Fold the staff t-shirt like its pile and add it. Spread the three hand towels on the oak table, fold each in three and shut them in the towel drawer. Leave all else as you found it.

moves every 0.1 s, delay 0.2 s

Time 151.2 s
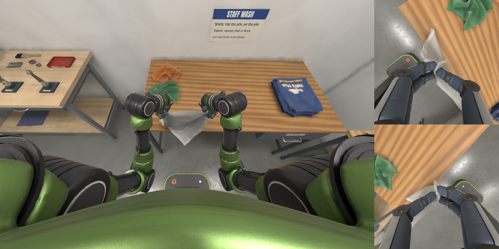C563 R523637339500597524572517433001t500491643i512507644m488510645e549653262 L470637339500597525564481575000t500507641i512492645m488491645e446653259 E500563

B485488500
B494495500
B499495500
B501489500
B500480500
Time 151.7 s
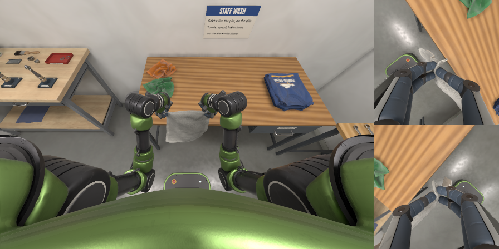C563 R523637339500597524572517433001t500491643i512507644m488510645e549653263 L470637339499597525564481575000t500507641i512492645m488491645e446653260 E500563

B500472500
B499464500
B500456500
B500450500
B500446500
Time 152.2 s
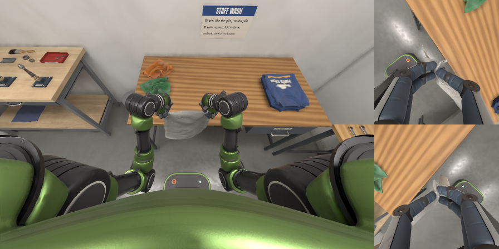C563 R524637338500597524572517433001t500491643i512507644m488510645e551653261 L471637338500597524564481575000t500507641i512492645m488491645e448653258 E500563

B500442500
B500437500
B500434500
B500432500
B500431500
